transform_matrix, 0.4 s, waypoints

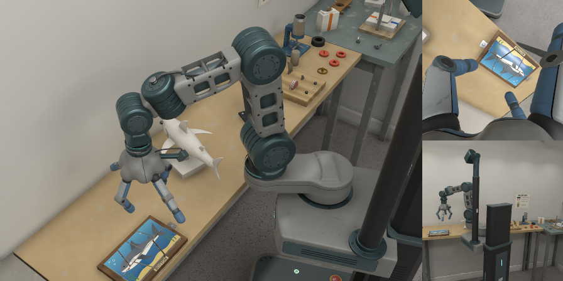R 488 214 170, 0 0 -100, 47 88 0, 80, tips 0 -49 157, 124 0 138, 0 50 157, -124 0 138. Base. Camera 126 918 1058, 20 -71 -67, -97 -26 -1
matrix: -0.882 0.472 0.000 0.488 0.472 0.882 0.000 0.214 0.000 0.000 -1.000 0.170; gripper: 0.080; thumb: 0.000 -0.049 0.157; index: 0.124 0.000 0.138; middle: 0.000 0.050 0.157; ring: -0.124 0.000 0.138
base: 0.000 0.000 0.000

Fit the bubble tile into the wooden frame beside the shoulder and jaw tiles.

done
